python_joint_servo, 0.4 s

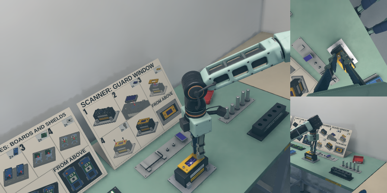R joints 50 58 80 112 117 -71 163, 476 38 98, 1 -1 -100, -95 31 -1, 16. Torso joints 368. Camera 27 461 793, 71 -41 -57, -59 -79 -16
arm.servo_j([0.873, 1.015, 1.401, 1.953, 2.040, -1.236, 2.837])
arm.gripper.move(0.016)
torso.move(0.368)

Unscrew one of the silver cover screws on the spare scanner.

arm.servo_j([0.872, 1.017, 1.402, 1.951, 2.039, -1.239, 2.832])
arm.gripper.move(0.000)
